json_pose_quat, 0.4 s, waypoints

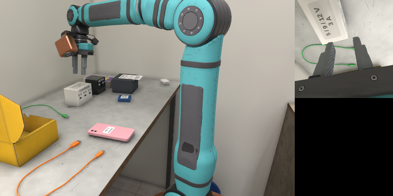R 552 -251 1013, 4 16 -99, -98 21 0, 32. Base. Camera 109 602 1248, 15 -92 -36, -99 -17 1
{"arm": {"position": [0.552, -0.251, 1.013], "rotation": [0.066, -0.625, 0.776, 0.051], "gripper": 0.032}, "base": [0.000, 0.000, 0.000]}

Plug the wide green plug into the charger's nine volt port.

{"arm": {"position": [0.578, -0.184, 0.976], "rotation": [0.071, -0.796, 0.594, 0.093]}}
